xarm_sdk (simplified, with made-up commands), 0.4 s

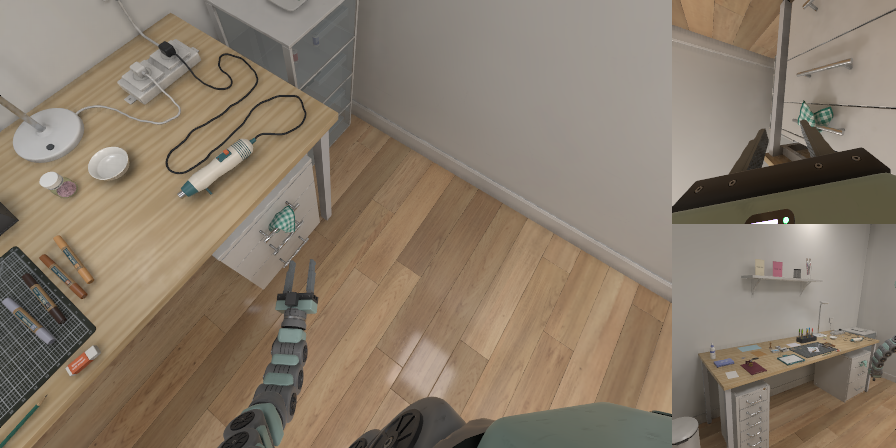R 465 -147 512, 55 -82 -16, 77 57 -31, 55. Base. Camera 254 -44 1401, 22 -29 -93, -79 -61 0
arm.set_servo_cartesian([465.1, -147.3, 511.7, -117.5, 69.9, -172.5])
arm.set_gripper_position(428)
base.move(0.0, 0.0, 0.0)

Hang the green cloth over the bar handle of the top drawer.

finish()
